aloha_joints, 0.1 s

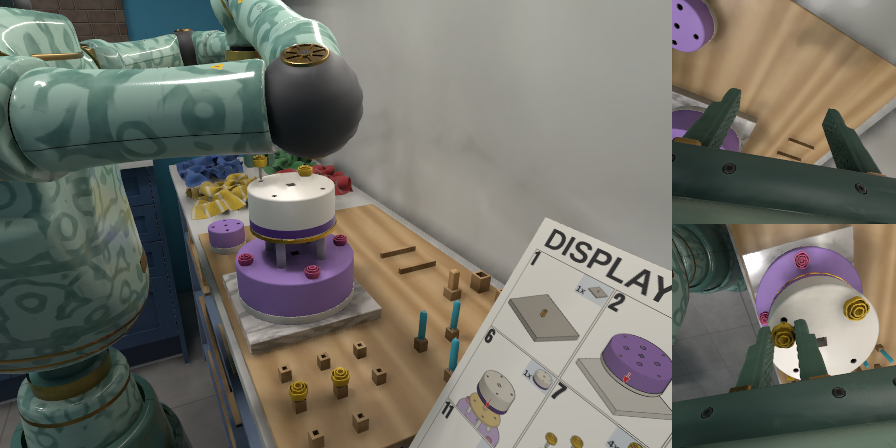R joints 97 25 -70 120 -131 137 130, 350 -72 258, 0 0 -100, 99 10 0, 22. L joints 106 52 -95 113 -110 96 -38, 451 194 193, 5 -18 -98, 94 34 -1, 80. Torso joints 342. Base. Camera 256 -721 431, 29 87 -40, 95 -32 -1
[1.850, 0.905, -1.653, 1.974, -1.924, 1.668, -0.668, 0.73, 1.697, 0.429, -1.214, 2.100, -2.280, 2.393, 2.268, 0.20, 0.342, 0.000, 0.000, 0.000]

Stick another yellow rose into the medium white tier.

[1.850, 0.905, -1.653, 1.974, -1.924, 1.668, -0.668, 0.73, 1.674, 0.431, -1.223, 2.113, -2.295, 2.379, 2.280, 0.00, 0.342, 0.000, 0.000, 0.000]
